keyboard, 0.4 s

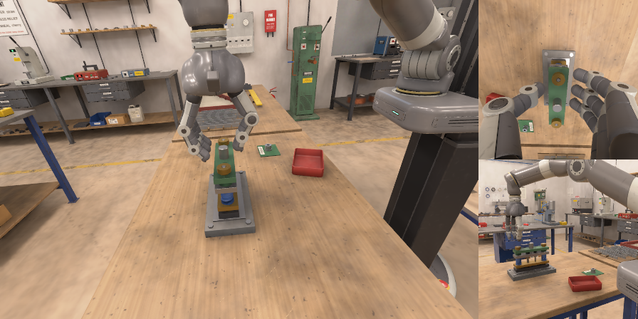R -50 188 417, 0 100 0, -100 0 -6, 45, tips 0 -35 176, 30 33 178, 0 33 178, -30 33 178. Camera 1261, -3 48 88, 100 7 0

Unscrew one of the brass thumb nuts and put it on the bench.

> d1 f21 w1 x1
